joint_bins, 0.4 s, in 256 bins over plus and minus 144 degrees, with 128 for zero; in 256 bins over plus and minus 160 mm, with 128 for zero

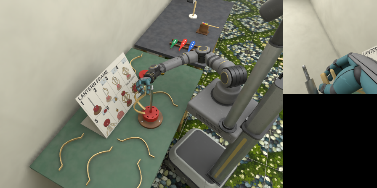R joints 29 101 82 98 13 44 -44, 327 370 253, -82 57 -4, 50 76 41, 15, tips 13 26 104, 20 53 105, 5 53 105. Torso joints 582. Base. Camera -162 863 1066, 46 -44 -77, -69 -72 0

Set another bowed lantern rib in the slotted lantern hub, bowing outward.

128 127 129 129 129 128 129 49 128 128 128 128 128 128 128 128 128 128 128 128 128
